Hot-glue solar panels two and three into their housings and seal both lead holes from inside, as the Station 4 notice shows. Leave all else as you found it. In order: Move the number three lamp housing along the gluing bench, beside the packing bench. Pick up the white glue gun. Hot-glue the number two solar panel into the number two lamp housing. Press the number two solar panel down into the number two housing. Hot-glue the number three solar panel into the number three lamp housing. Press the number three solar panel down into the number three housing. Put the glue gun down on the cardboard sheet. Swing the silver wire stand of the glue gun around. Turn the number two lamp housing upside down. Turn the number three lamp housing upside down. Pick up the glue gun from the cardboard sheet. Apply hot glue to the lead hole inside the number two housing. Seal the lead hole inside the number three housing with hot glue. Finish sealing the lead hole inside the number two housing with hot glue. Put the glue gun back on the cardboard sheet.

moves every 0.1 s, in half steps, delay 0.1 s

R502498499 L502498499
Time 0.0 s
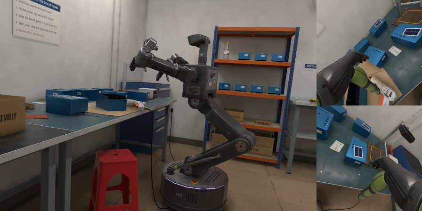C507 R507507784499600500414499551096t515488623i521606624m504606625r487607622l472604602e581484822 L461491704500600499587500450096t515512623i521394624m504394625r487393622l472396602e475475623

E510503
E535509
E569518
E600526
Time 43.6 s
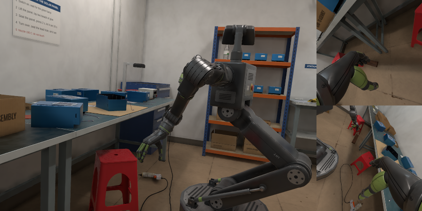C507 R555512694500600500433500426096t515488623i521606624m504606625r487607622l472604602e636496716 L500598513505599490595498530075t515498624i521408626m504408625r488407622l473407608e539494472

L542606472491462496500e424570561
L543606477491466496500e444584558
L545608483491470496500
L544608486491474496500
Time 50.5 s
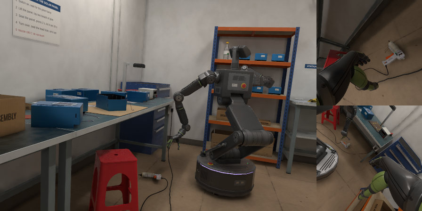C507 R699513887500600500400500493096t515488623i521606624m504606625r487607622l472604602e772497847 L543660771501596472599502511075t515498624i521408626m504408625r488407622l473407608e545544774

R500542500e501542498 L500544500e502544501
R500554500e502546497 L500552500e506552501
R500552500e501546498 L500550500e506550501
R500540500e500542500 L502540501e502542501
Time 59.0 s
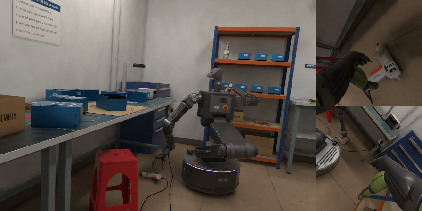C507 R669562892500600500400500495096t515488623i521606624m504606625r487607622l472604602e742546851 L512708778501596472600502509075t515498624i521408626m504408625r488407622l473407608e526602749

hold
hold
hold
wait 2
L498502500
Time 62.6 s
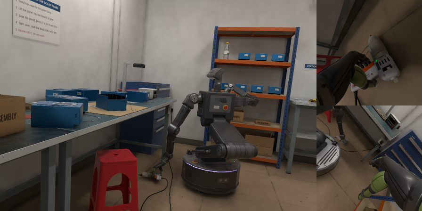C507 R669562892500600500400500495096t515488623i521606624m504606625r487607622l472604602e742546851 L509729772502595470599501511053t515488624i521421626m504420626r488421622l472426609e540614759

Li500508499r500503499
Lt501481497i500510499m500507499l500501500
hold
hold
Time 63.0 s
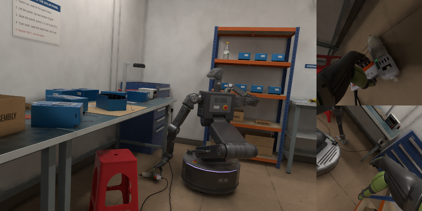C507 R669562892500600500400500495096t515488623i521606624m504606625r487607622l472604602e742546851 L509729772502595470599501511050t515486624i521420625m504421625r487421621l473424609e540614759

L501486504507494495500
L501470508514486486500
L496458512521478479500
L494450515529472472500e436440454
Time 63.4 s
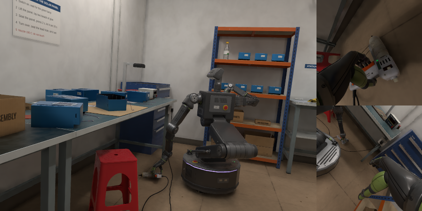C507 R669562892500600500400500495096t515488623i521606624m504606625r487607622l472604602e742546851 L510725773510597477598494517049t515486624i521421625m504421626r487422621l473425609e536611755

L492448515531468470500
L492450515531468468500
L492452515533468469500
L488452514533468471500r500502500l499502500
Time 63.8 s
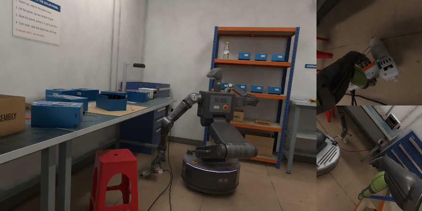C507 R669562892500600500400500495096t515488623i521606624m504606625r487607622l472604602e742546851 L510715778534594504588467534049t515485624i521421625m504421626r487422621l473424609e524598746

L486452510533468471500
L483452506531468470500
L482454501529470472500e474452488
L480458499526472478500e491470478
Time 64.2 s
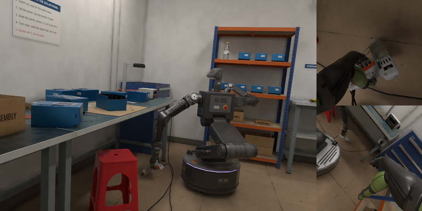C507 R669562892500600500400500495096t515488623i521606624m504606625r487607622l472604602e742546851 L508705781549580534569440541049t516485624i521421626m504421626r487422621l472425609e516586742

L480460499526472478500e514488460
L482458501526470474500e532504450
L482456497531468470500e544516448
L481458495533468471500
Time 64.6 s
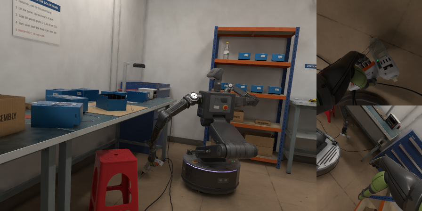C507 R669562892500600500400500495096t515488623i521606624m504606625r487607622l472604602e742546851 L504696782553561559547421539049t516485624i521421626m504421626r487422621l472425609e518583735

L479462493533468471500
L479464493533468471500
L479466493533468471500
L481468493533468471500
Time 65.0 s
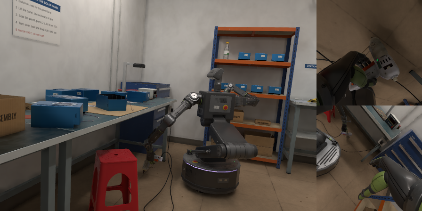C507 R669562892500600500400500495096t515488623i521606624m504606625r487607622l472604602e742546851 L499687781547532582520405525049t516485624i521420626m504421626r487422621l472425609e527589729

L499470508531472472500
L532476539523478479500t498483497i499511498m501507498
L564482568514486486500
L582486583509490491500
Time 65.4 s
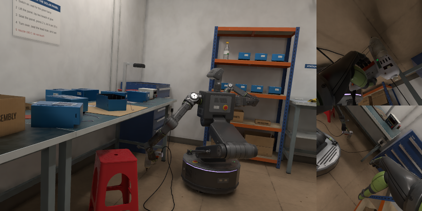C507 R669562892500600500400500495096t515488623i521606624m504606625r487607622l472604602e742546851 L501680787534507594499400508049t516485624i521420625m504421626r487422621l472425609e533594729

L588488588507494495500e526498476
L588488588505496497500e519500485
L579490581505496497500e515506494
L561492562505496497500
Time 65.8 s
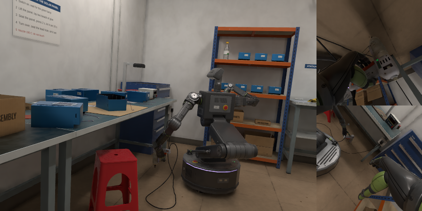C507 R669562892500600500400500495096t515488623i521606624m504606625r487607622l472604602e742546851 L520678805531502595495400504049t516485624i520420625m504421625r487422621l472425609e538594724

L537494538
L516496517
hold
hold
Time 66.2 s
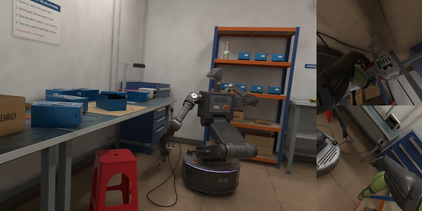C507 R669562892500600500400500495096t515488623i521606624m504606625r487607622l472604602e742546851 L526677812529500596493400502049t516485624i520420625m504421625r487422621l472425609e540596724

hold
Lt497486498i501509500m500506499l501500500
Lt497488499i501508500
Lt497490499i500507500m500505499
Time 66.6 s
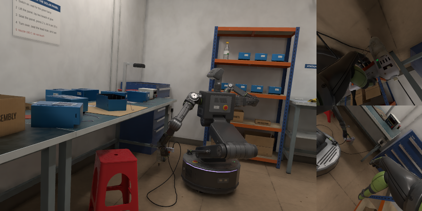C507 R669562892500600500400500495096t515488623i521606624m504606625r487607622l472604602e742546851 L526677812530500596493400502049t515485624i521420625m504421626r487422621l473425609e540596724

Lt497490499r500501500l500501500
Lt497490499
Lt497491499i500506500m501505499
B496500503
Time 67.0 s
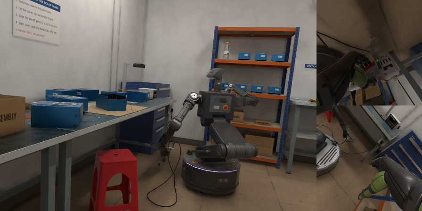C507 R669562892500600500400500495096t515488623i521606624m504606625r487607622l472604602e742546851 L526677812530500596493400502050t515486625i521420626m504421626r487422621l473424609e540596724

Lt497491499m500504499r501501500 B487500511
Li500505499 B474499522
L500496498502498500500 B462499532
Lr500501500 B452499541
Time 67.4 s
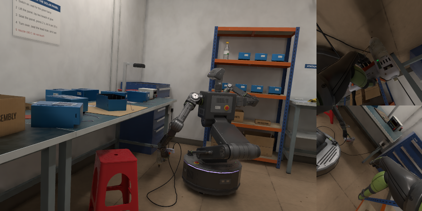C507 R666562887500600500400500491096t515488623i521606624m504606625r487607622l472604602e741546849 L527678800525500597493400502051t515486625i521420626m504421626r488421621l473424609e543596716

Lt497492499m501505499 B444499547
B438498552
B435497555
B434497557
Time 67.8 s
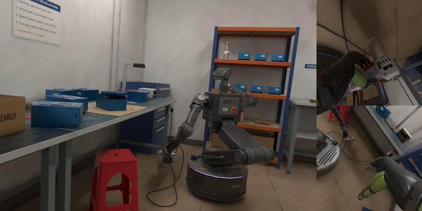C507 R656562866500600500403500476096t515488623i521606624m504606625r487607622l472604602e736546841 L531677761511500599493400500051t515486625i521420625m504421626r488421622l473424609e559596682

B436497555
B439498552
B445498547
B453499541
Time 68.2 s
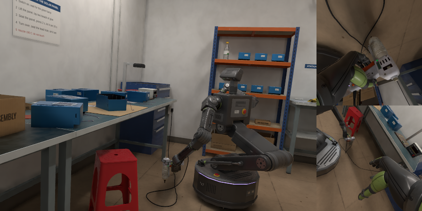C507 R650562843500600500408500461096t515488623i521606624m504606625r487607622l472604602e732546831 L542677719494500600493400499051t515486625i521420625m504421626r488421622l473424609e583596645

B462499532
B473500523
B486500512
hold
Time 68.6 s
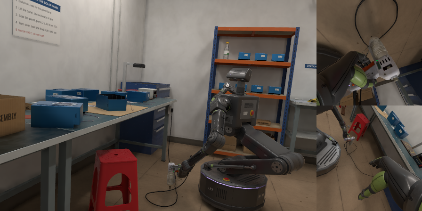C507 R647562830500600500412500453096t515488623i521606624m504606625r487607622l472604602e730546824 L552677697485500599493400499051t515486625i521420625m504421626r488421622l473424609e601596625

hold
hold
hold
hold
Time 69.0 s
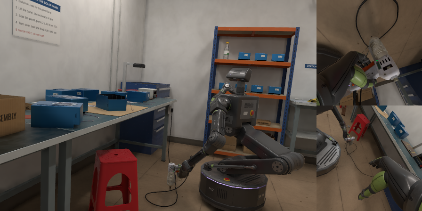C507 R647562830500600500412500453096t515488623i521606624m504606625r487607622l472604602e730546824 L551677697485500599493400499051t515486625i521420625m504421626r488421622l473425609e602596624

Lt499491499r500501500l499501500
hold
hold
R499498502 L500496500
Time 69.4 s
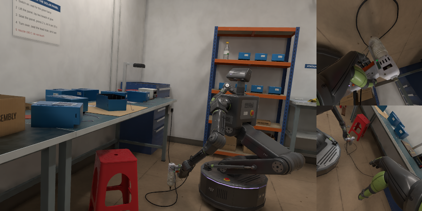C507 R647562830500600500412500453096t515488623i521606624m504606625r487607622l472604602e730546824 L552677697485500599493400499051t515486625i521420625m504420626r488420622l472425609e602596624

R499490502e500490500 L500488500e500490500
R500478500e500478500 L500476500e500478500
R500466500e501466498 L499466502e500466500
R501460503e500460500 L499458502e501460498
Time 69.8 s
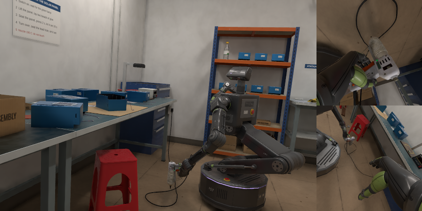C507 R647558830500600500412500453096t515488623i521606624m504606625r487607622l472604602e730544824 L552674697485500599493400499051t515486625i521420625m504420626r488420622l472425609e602593623

R501450503e497456501 L499448502e501452496
R499448502e497456501 L500446500e502450494
R499454502e499456502 L500450500e501454496
R499460502e500460500 L500456500e501458498
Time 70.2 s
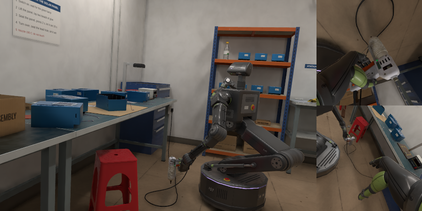C507 R647548830500600500412500453096t515488623i521606624m504606625r487607622l472604602e730534824 L552664697485500599493400499051t515486625i521420625m504420626r488420622l472425609e602584622

R499458502e500460500 L500456500e500458500
R499458502e500458500 L500456500e502458501
R499460502e501456498 L499458502e501460503
R499460502e500458500 L499458502e502460501
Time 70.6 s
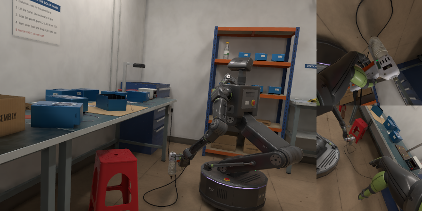C507 R647539830500600500412500453096t515488623i521606624m504606625r487607622l472604602e730525824 L552654697485500599493400499051t515486625i521420625m504420626r488420622l472425609e602574622

R499460502e500460500 L501458503l501500500e502460501
R499458502e500458500 L502456501e502458501
R499456502e500456500 L500454500e500456500
R499456502e500456500 L500454500e500456500
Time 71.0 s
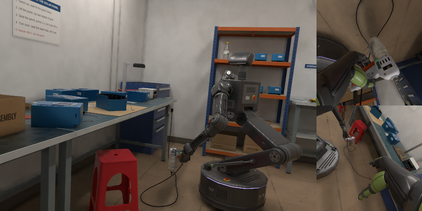C507 R647530830500600500412500453096t515488623i521606624m504606625r487607622l472604602e730516824 L552645697485500599493400499051t515486625i521420625m504420626r488420622l473425609e602565622

R499456502e500456500 L499454502e500456500
R501458503e501456498 L499456502e502458501
R502456501e501456498 L500456500e502458501
R500456500e500456500 L500454500e503458499
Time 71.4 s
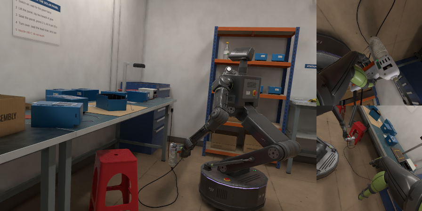C507 R647521830500600500412500453096t515488623i521606624m504606625r487607622l472604602e730507824 L552636697485500599493400499051t515486625i521420625m504420626r488420622l473425609e602556622

R499460502e500460500 L500458500e502460501
R499466502e503462499 L499464502e501464506
R499476502e504468498 L501474503e502472508
R501488503e503480499 L502486501
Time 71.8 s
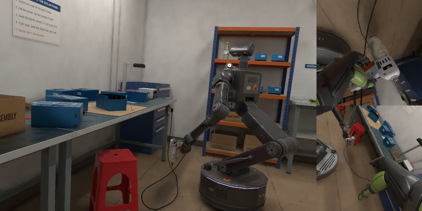C507 R647513830500600500412500453096t515488623i521606624m504606625r487607622l472604602e730498824 L551628697485500599493400499051t515486625i521420625m504420626r488420622l473425609e602547623

Re500494500 L500494500
hold
R500498500
hold
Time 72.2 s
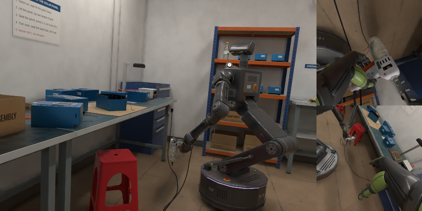C507 R647512830500600500412500453096t515488623i521606624m504606625r487607622l472604602e731496824 L552627697485500599493400499051t515486625i521420625m504420626r488420622l473425609e602546623

hold
hold
hold
L496476514500504500500
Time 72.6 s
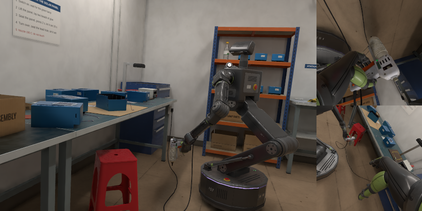C507 R647512830500600500412500453096t515488623i521606624m504606625r487607622l472604602e731496824 L552627697485500599493400499051t515486625i521420625m504420626r488420622l473425609e602546623

L489452527499508502500
L481424543499512502500
L478404555499516502500
L477388564499518502500
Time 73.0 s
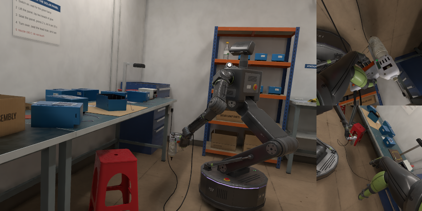C507 R647512830500600500412500453096t515488623i521606624m504606625r487607622l472604602e731496824 L549616703492501600494400500051t515486625i521420625m504420626r488420622l473425609e596540620

L477384567499520502500t499492499i501506500m500506499l499501500
L476384568499520502500
L473384569499520502500
L478384569499520502500e427428526
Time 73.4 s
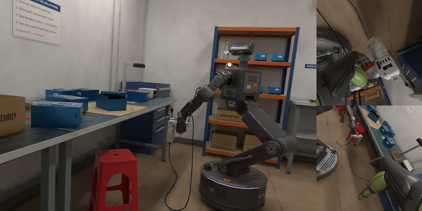C507 R647512830500600500412500453096t515488623i521606624m504606625r487607622l472604602e731496824 L545592718507503600495400504051t515486624i522420626m504420626r488420622l472425609e575521619

L481382572500520500500e454456522
L485382569500520500500e473486518
L487382566500520500500e482512519
L491380564500520500500e476512525
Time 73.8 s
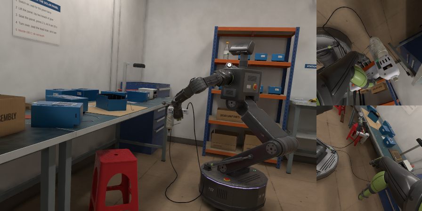C507 R647512830500600500412500453096t515488623i521606624m504606625r487607622l472604602e731495824 L543568732522505597496400507051t515486624i522420626m504420626r488420622l472425609e563510623

L497380563502520501500
L506380559502520501500
L513380559500518500500
L517380557500518500500
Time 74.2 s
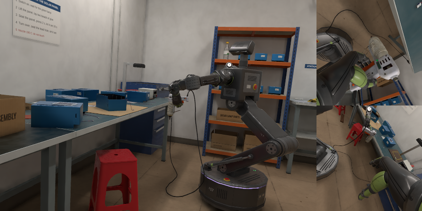C507 R647512830500600500412500453096t515488623i521606624m504606625r487607622l472604602e731495824 L543543744537507593497400508051t515486624i522420626m504420626r488420622l472425609e555507630

L523378556502520501500
L525380553503518499500
L525380553503518499500e473416554
L527378554503518499500e479418560
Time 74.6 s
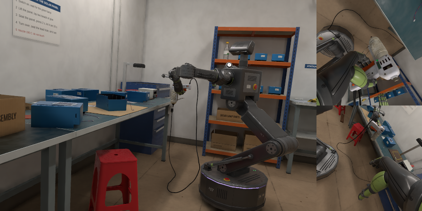C507 R647512830500600500412500453096t515488623i521606624m504606625r487607622l472604602e731495824 L549518756549507587499400509051t515486624i522420626m504420626r488420622l472425609e546489641

L528380552502520501500e485420562
L528380552502520501500e492420567
L527380554503518499500e497426570
L528382552503518499500i499505499l501500500
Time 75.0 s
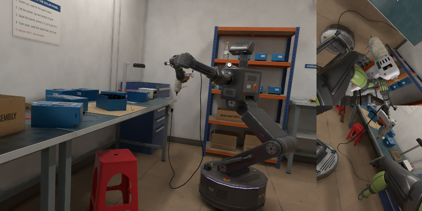C507 R647512830500600500412500453096t515488623i521606624m504606625r487607622l472604602e731495824 L555493767561507579500400509051t515486624i522420626m504420626r488420622l472425609e543472655

L525388548501516498500e503448572
L520410538501514498500e501468560
L515438524503510499500e500482543
L507466512e499494519
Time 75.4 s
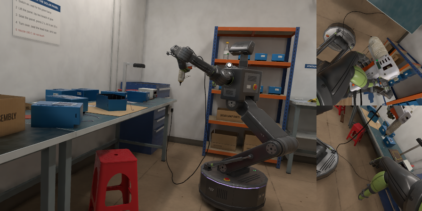C507 R647512831500600500412500453096t515488623i521606624m504606625r487607622l472604602e731496824 L561473776570507571501400509051t515486624i521420625m504420626r488420622l473425609e543460669

hold
hold
L502498497500500500500
hold
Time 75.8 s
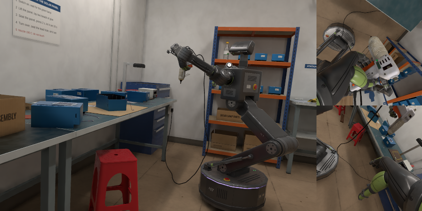C507 R647512830500600500412500453096t515488623i521606624m504606625r487607622l472604602e731495824 L561470777571506570501400508051t515486624i521420625m504420626r488420622l473425609e543459672

E499500
L501496498l499500501 E488497
E465491
E435483
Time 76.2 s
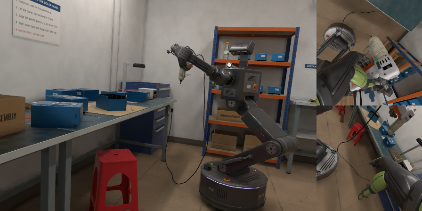C507 R647512831500600500412500453096t515488623i521606624m504606625r487607622l472604602e731495824 L561470777571507570501400509051t515486624i521420625m504420626r488420622l473425609e543459672

E404475
E376468
E355463
E343459
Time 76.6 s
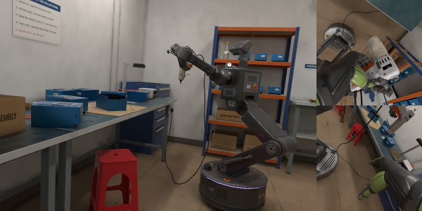C507 R647512831500600500412500453096t515488623i521606624m504606625r487607622l472604602e731495824 L561470777571507570501400509051t515486624i521420625m504420626r488420622l472425610e543459672

E340459
E346460
E361464
E384470
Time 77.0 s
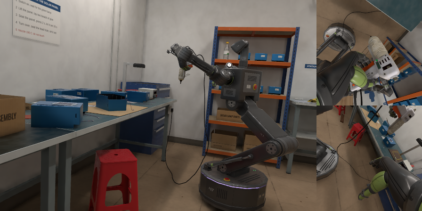C507 R647512831500600500412500453096t515488623i521606624m504606625r487607622l472604602e731495824 L561470777571507570501400509051t515486624i521420625m504420626r488420622l472425610e543459672

E414478
E447486
hold
hold
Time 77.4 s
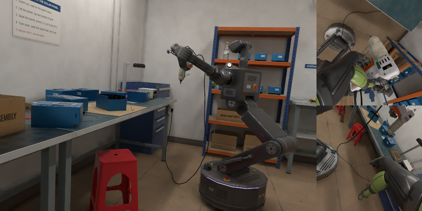C507 R647512831500600500412500453096t515488623i521606624m504606625r487607622l472604602e731495824 L561470777571507570501400509051t515486624i521420625m504420626r488420622l472425610e543459672

hold
hold
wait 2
L501498498501500498500m500506498l500499500
L501502498502502497500
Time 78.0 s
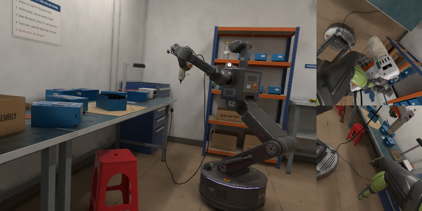C507 R647512831500600500412500453096t515488623i521606624m504606625r487607622l472604602e731495824 L561470777571507570501400509051t515486624i521420625m504420626r488420622l472425610e543459672

L501512498507506495500
L501514498508508493500
L500510497505506497500e497504500
L500500497
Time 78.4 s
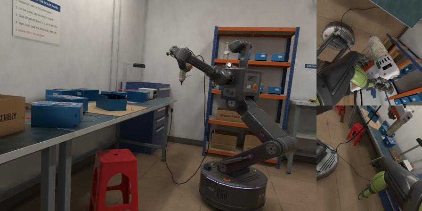C507 R647512831500600500412500453096t515488623i521606624m504606625r487607622l472604602e731495824 L561473777574502567497400505051t515486624i521420625m504420625r488420622l472424610e542461672

hold
hold
hold
hold
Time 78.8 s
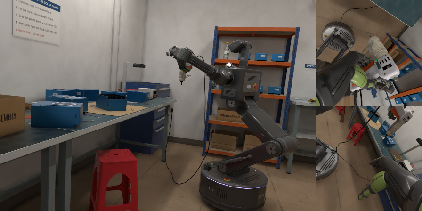C507 R647512831500600500412500453096t515488623i521606624m504606625r487607622l472604602e731495824 L561473777574501567498400505051t515486624i521420625m504420625r488420622l472424610e542461672

L501496498501500498500
L498496496501498498500
L491494485500496500500
L481490472500492500500e508496473
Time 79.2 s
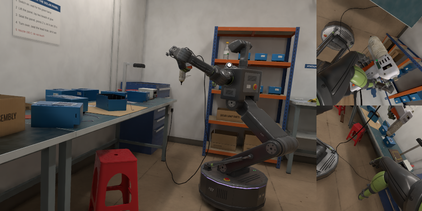C507 R647512831500600500412500453096t515488623i521606624m504606625r487607622l472604602e731495824 L561473777574501567497400504051t515486624i521420625m504420625r488420622l472424610e542461672

L471488459500490500500e512494459
L465488450500486500500e514496450
L463488443501486498500e516500444
L462490438501484498500e518504441
